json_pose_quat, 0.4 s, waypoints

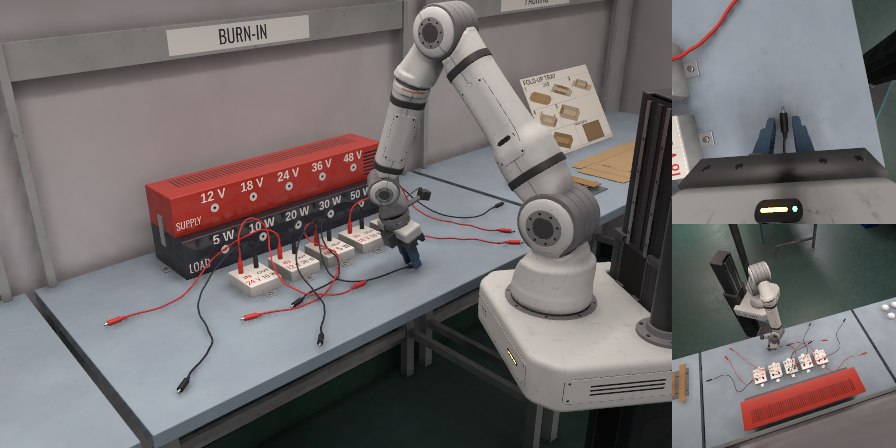R 250 -344 19, -33 -16 -93, -44 90 0, 23. Base. Camera 547 1020 708, -8 -92 -39, -99 10 -4
{"arm": {"position": [0.250, -0.344, 0.019], "rotation": [0.184, 0.222, -0.957, 0.043], "gripper": 0.023}, "base": [0.000, 0.000, 0.000]}

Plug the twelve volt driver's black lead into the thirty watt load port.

{"arm": {"position": [0.250, -0.344, 0.014], "rotation": [0.183, 0.221, -0.957, 0.046]}}
